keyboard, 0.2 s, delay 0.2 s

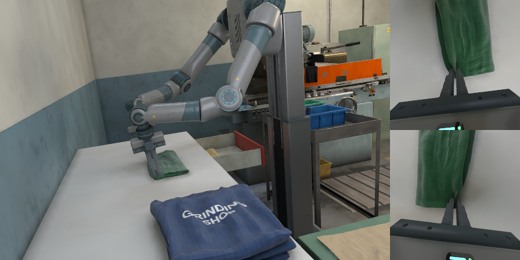R -272 446 1424, 14 99 -8, -96 12 -24, 9. L -208 444 1181, 9 99 13, 97 -12 22, 7. Base. Camera 1287, -3 23 97, 99 11 0

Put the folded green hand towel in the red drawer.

R> d4 r10 w1 x3 L> d3 r9 x2
